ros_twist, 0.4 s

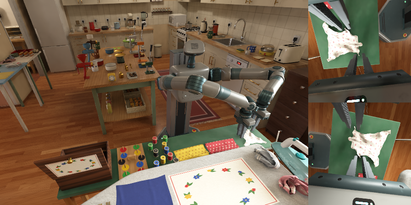R 585 130 819, 0 9 -100, 100 -2 0, 19. L 550 252 819, 0 -9 -100, -100 1 0, 21. Base. Camera 1226 -654 1633, -81 23 -54, 29 96 -3

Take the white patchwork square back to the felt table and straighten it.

right_twist: {linear: {x: 0.001, y: 0.001, z: -0.005}, angular: {x: 0.00, y: 0.00, z: 0.00}}
right_gripper: {position: 0.019}
left_twist: {linear: {x: -0.001, y: -0.001, z: -0.005}, angular: {x: 0.00, y: 0.00, z: 0.00}}
left_gripper: {position: 0.021}
cmd_vel: {linear: {x: 0.000, y: 0.000}, angular: {z: 0.000}}
